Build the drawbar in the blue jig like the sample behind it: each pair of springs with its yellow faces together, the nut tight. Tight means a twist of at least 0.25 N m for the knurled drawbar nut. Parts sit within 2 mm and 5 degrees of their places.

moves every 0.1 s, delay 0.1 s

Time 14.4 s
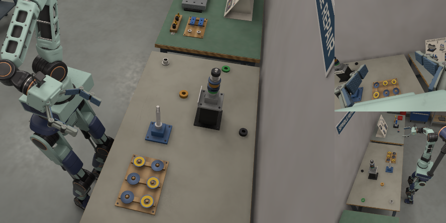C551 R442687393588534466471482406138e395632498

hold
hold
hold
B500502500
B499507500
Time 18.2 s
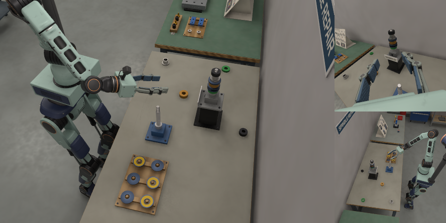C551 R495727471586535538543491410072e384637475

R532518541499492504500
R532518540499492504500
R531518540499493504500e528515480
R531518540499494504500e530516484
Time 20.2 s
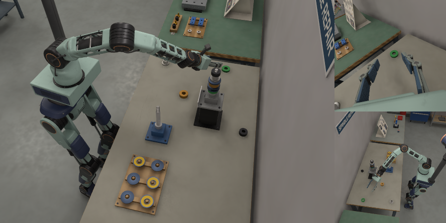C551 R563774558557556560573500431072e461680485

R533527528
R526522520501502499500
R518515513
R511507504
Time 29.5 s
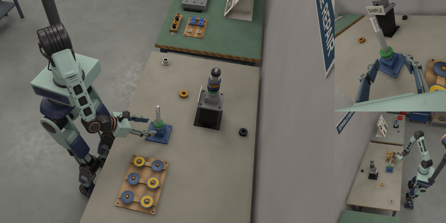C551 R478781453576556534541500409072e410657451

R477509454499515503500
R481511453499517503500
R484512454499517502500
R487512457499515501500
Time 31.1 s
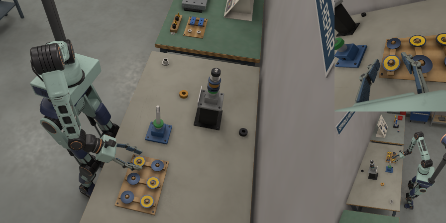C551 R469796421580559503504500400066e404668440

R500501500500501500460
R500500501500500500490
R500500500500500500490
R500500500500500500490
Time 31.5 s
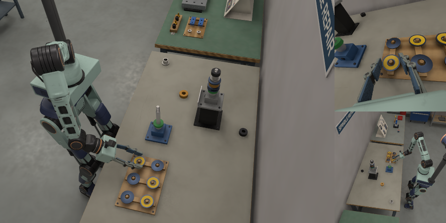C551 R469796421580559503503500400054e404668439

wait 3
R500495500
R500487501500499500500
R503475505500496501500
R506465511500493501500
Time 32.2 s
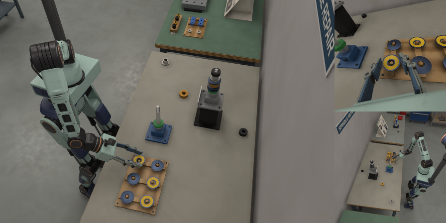C551 R469792422580560504505500400054e404666441

R510458518500490501500
R512457523501488500500
R514456526501487500500
R515457528500487500500
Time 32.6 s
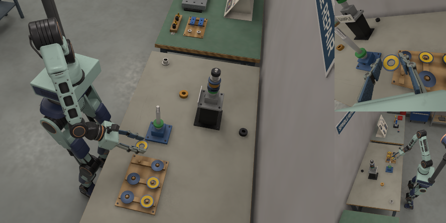C551 R473774430578561516520500402054e404653453

R516458530500488500500
R516459531501489499500
R517462534501490499500
R518468537500491499500
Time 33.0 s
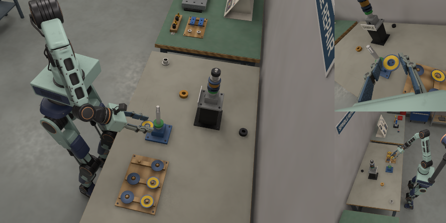C551 R480755443574561529536500407054e403643468

R519479539500493499500
R518489537501494499500
R515496528501496499500
R509500519501497499500
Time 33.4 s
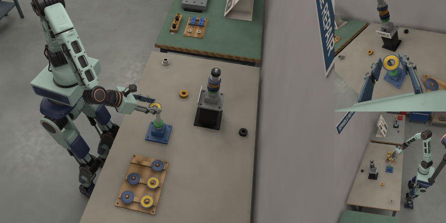C551 R488747460571560536546500411054e403638479

R504501509
hold
hold
hold
hold
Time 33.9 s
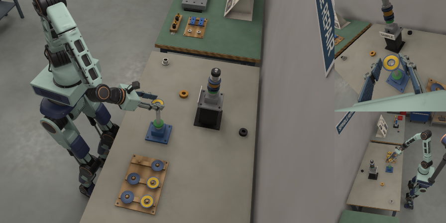C551 R489747463571559538547500412054e404638479

R500504500
R500508500
R500512500
R500516499
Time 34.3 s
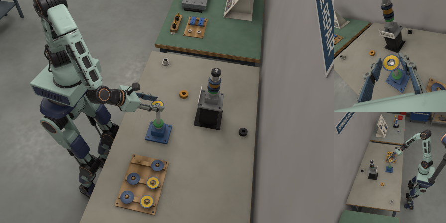C551 R489750463571559538547500412054e404638478

R500519499
R500520500
R500520500
R499522500
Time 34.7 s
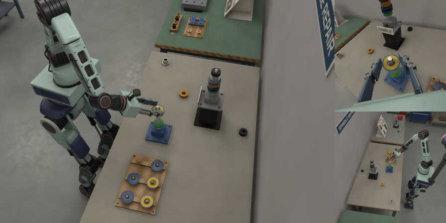C551 R489758463571559538547500412054e408642472

R499529500
R499535500e510520474
R499534500e509520475
R499527500e508517481
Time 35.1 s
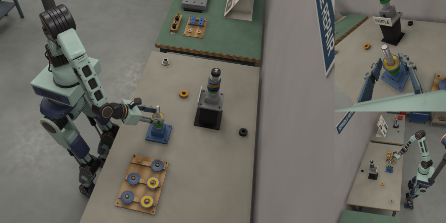C551 R489772463571559538547500412054e412649463

R500518500
R500510500499500501518
R499505500
hold
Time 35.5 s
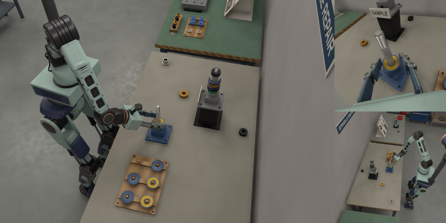C551 R489779463571560538547500412060e415654457

R500501499
hold
hold
hold
R493499497
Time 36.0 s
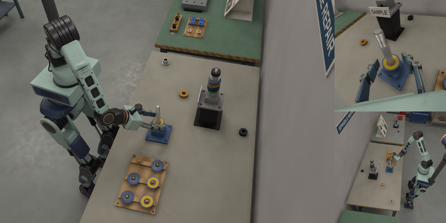C551 R489779463571560538547500412072e415655457

R485499491500501500500
R479499479501503500500
R477500468501505500500
R484504458501509500500
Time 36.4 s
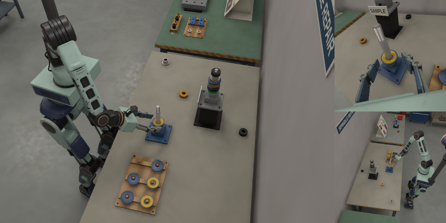C551 R484779458571560536545500411072e412654456

R493507452501513500500
R500510448501515500500
R505512448500515499500
R509514451499515499500
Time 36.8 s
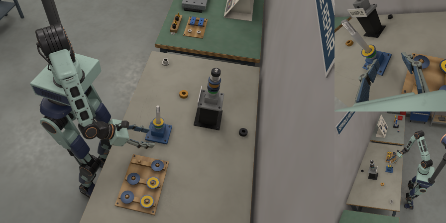C551 R480782437577559524529502404072e409658450

R511515456499514500500
R510512467499510500500
R507509480498506500500
R504504490498504499500
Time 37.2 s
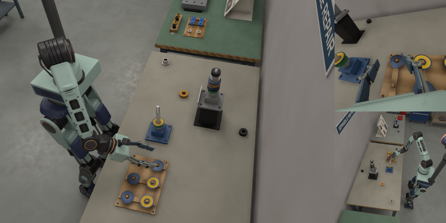C551 R484788419580559510511501401072e410666443

hold
R500500500
hold
R501501500
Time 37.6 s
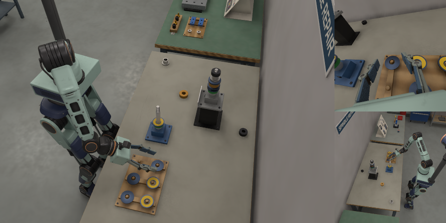C551 R485789416581558506507500400072e410667442

R504504500
R507509500
R509514500
R509516500
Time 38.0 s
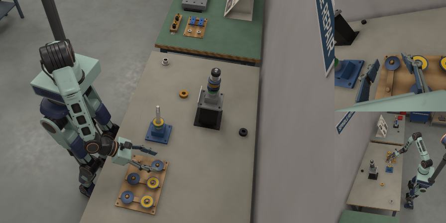C551 R487791416581558506507500400072e411669442

R505513500
R501507500500500500460
R499504500500500500460
R500502500500500501460
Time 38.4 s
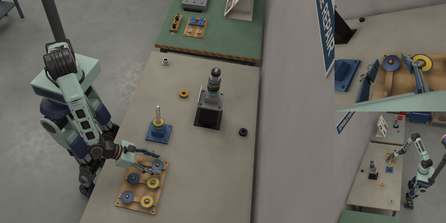C551 R489796416581558506508500400071e413673439

R500501500500500501460
R500500500500500500490
R499500500500500500490
R500500500500500500490
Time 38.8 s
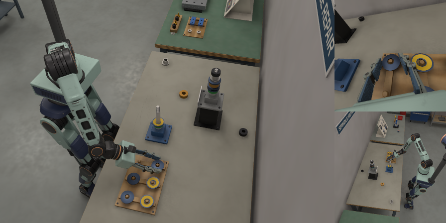C551 R489797416581559506508500400054e413674439

hold
hold
hold
R500494501
R500487502500499500500
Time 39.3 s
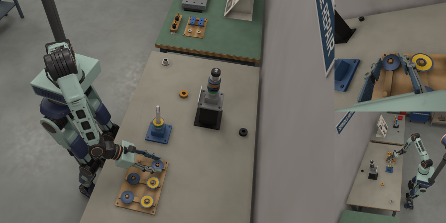C551 R489797416581559506508500400054e413674439

R500475506500497500500
R500465511500494501500
R499459519500490502500
R499456526500488501500
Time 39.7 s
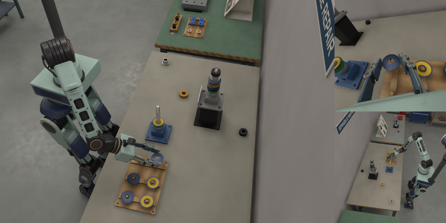C551 R489784420580560511514499401054e412665445

R499455530500487501500
R500456532501488500500
R500456533501489500500
R500459534501490500500
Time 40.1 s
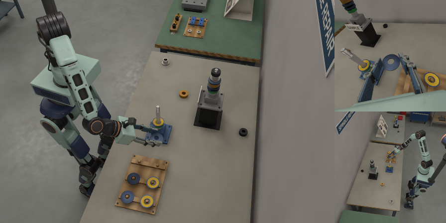C551 R488765433576560524531500405054e409651458

R501464538501491499500
R502470541501492499500
R502480543501494499500
R503489543501495499500
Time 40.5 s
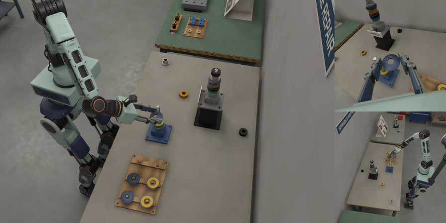C551 R488750450573560534542500409054e405641472

R502497533501496499500
R501501520501497499500
R501501510
hold
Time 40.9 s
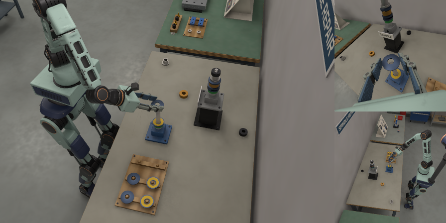C551 R489748463572558538547500411054e404638479

hold
hold
R499504499
R499508499
R500513499
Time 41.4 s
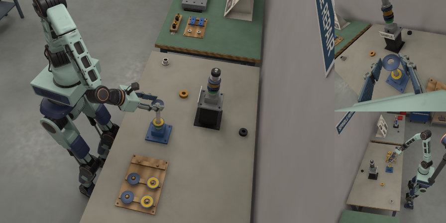C551 R489749463572558538547500412054e404638478

R500517500
R500519501
R500517500
R500516500
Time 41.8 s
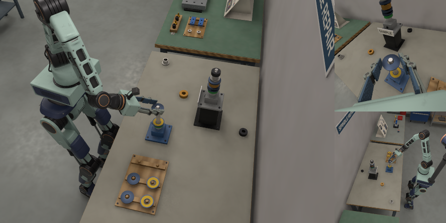C551 R489756463572558538547500412054e407641473

R500516499
R500521499
R499528500
R499531500
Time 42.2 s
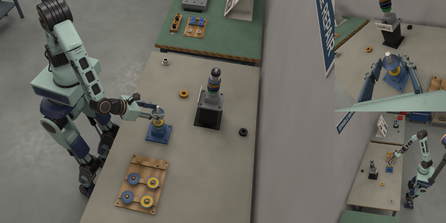C551 R489764463572558538547500412054e410645467

R499531500
R499522500
R500513500499500501517
R500505500
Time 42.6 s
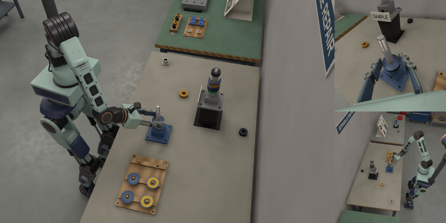C551 R489776463572558538547500412054e415653458

R499502500500500500500
hold
hold
R500500500
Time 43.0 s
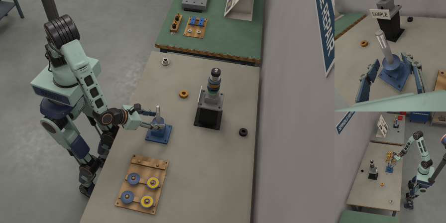C551 R489778463572558538547500412071e415654457

hold
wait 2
R490499495
R480499487500501500500
R476499473501505500500
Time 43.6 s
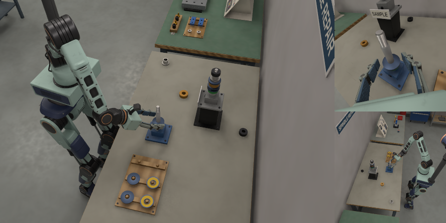C551 R487778462572559538547500412071e415654457

R479502462501508501500
R487505453501512501500
R494507448502516501500
R498509446501517500500
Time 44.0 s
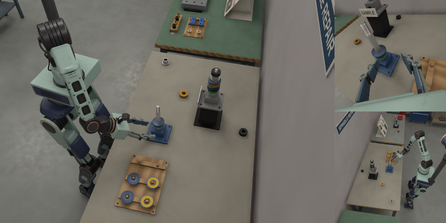C551 R479779446575559530536501407071e410655453

R500509445500518500500
R500510444500519500500
R501510446499518500500
R502511446498517500500
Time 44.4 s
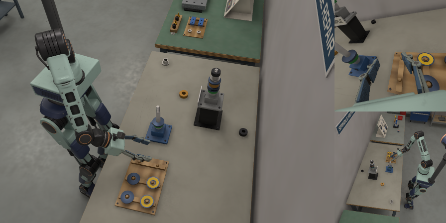C551 R479783422581558510510503401071e408661447

R503511448498515499500
R503511457498512499500
R504509471498509500500
R503504485
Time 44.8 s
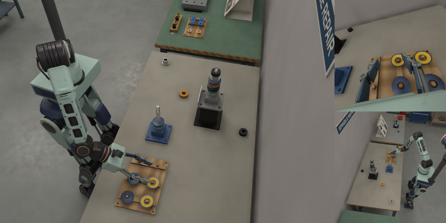C551 R480788400581558492489501401071e408667441

R501501496499502500500
R500500500
hold
hold
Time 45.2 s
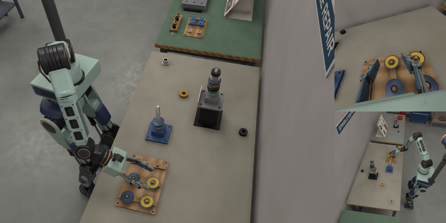C551 R481789396581558487484500401071e409669441

hold
R504504499
R508509499
R510513499
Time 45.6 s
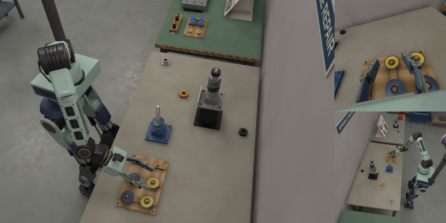C551 R481790396581558487484500401071e410669440

R509514499
R505511499
R501507499500500500460
R500504500500500500460
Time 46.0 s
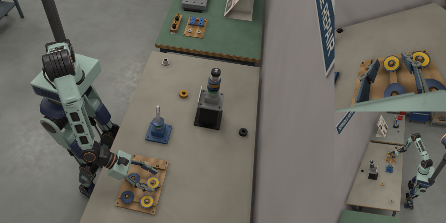C551 R485795396581558487484500401071e412674438

R500502500500500500460
R500501500500500500460
R499500500500500500490
R499500500500500500490
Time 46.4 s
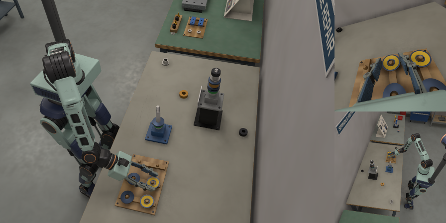C551 R485796396581558487484500401055e412675437

R500500500500500500490
hold
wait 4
R500495501
R500487503500499500500
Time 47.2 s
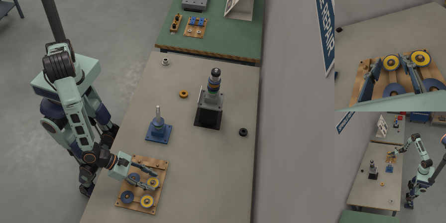C551 R485796396581558487484500401054e412675437

R500476510500496500500
R501468518500492500500
R502464528500488500500
R503463536500486500500
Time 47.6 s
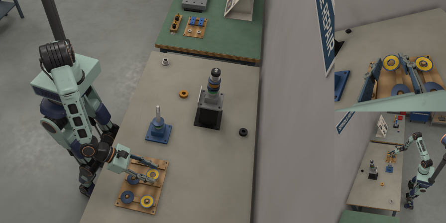C551 R485785402581558493492500400054e410667442

R503463542500485500500
R503464544501484500500
R504465544501485500500
R504465543500486500500
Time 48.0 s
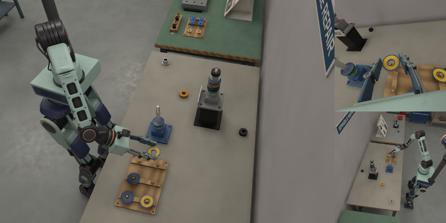C551 R486769419581558511514499401054e408655453

R504465545500487500500
R503467545501488501500
R504470546501488500500
R505474547501489500500
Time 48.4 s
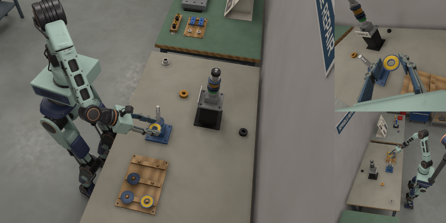C551 R487754439577559525531499405054e406644467

R505482548501491500500
R504490546501492499500
R504497535501494499500
R502501520501496499500
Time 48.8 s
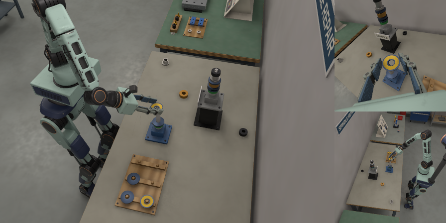C551 R489747459573558535543500410054e403638478

R501501510
R500501504500499500500
R500500501
hold
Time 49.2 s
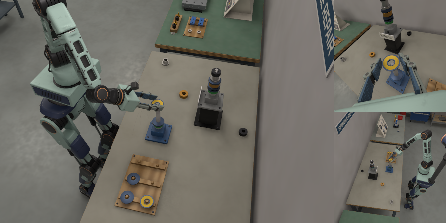C551 R489748463573558537546500411054e404638479

R500500499
R500504499
R500509499
R500514500
R500517500
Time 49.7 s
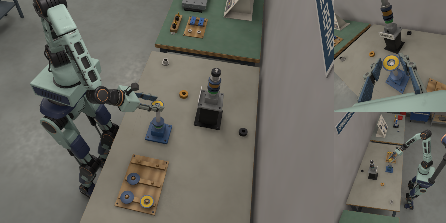C551 R489749463572558537546500411054e405639478

R500520500
R500523500
R500526499
R500529499e508516476
